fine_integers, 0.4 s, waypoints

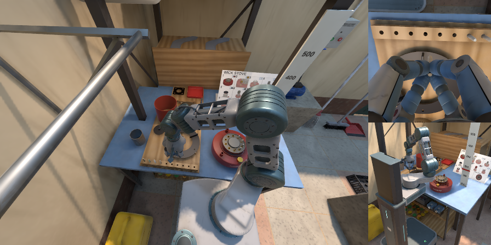R 295 254 154, 0 0 -100, 68 73 0, 2, tips 0 -10 158, 11 0 157, 0 11 158, -10 0 158. Base. Head 7 53. Camera 14 172 793, 60 7 -79, 12 -99 0
29549,25360,15417,11492,29227,62,244,0,-1042,15780,1133,0,15727,0,1102,15821,-1038,0,15813,0,0,0,1211,9187

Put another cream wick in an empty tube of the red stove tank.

36102,12630,17288,12278,28878,16,0,0,-183,15361,-82,0,15033,0,-249,15105,301,0,15067,-2,0,0,1214,9187
